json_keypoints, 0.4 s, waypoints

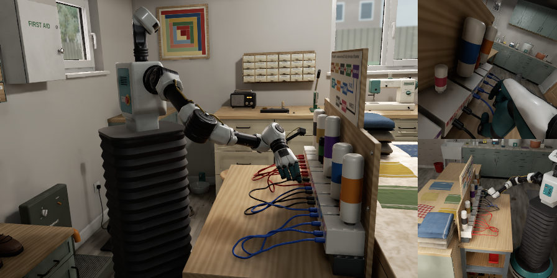R 265 -698 150, 13 -36 -92, -61 -76 21, 18, tips 17 24 106, 17 70 107, 7 44 74, -10 40 66, -22 39 60. Base. Camera -644 -1515 593, 53 82 -22, 83 -55 -4
{"arm": {"points": [249.4, -654.1, 260.8, 276.4, -682.9, 145.9, 253.0, -712.1, 154.1], "thumb": [17.0, 23.5, 106.0], "index": [16.9, 70.0, 107.2], "middle": [6.6, 43.7, 74.4], "ring": [-10.0, 40.1, 66.3], "little": [-21.7, 38.9, 59.8]}, "base": [0.0, 0.0, 0.000]}

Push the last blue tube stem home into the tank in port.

{"arm": {"points": [254.3, -645.5, 264.8, 282.4, -673.3, 149.5, 257.2, -705.7, 158.9], "thumb": [16.0, 18.5, 107.5], "index": [15.9, 75.5, 109.3], "middle": [6.6, 43.7, 74.5], "ring": [-10.1, 40.1, 65.7], "little": [-21.4, 39.0, 59.9]}, "base": [0.1, -0.1, 0.000]}
